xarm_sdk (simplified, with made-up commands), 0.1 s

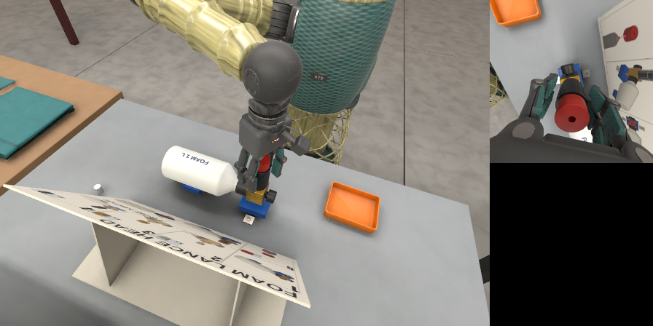R 771 -53 131, 1 0 -100, 85 -53 0, 57. Camera 1109 20 563, -62 -20 -76, -34 94 4
arm.set_servo_cartesian([771.2, -52.8, 131.1, 179.8, -0.3, 57.7])
arm.set_gripper_position(436)

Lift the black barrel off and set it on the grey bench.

arm.set_servo_cartesian([771.2, -52.4, 131.1, 180.0, -0.2, 31.7])
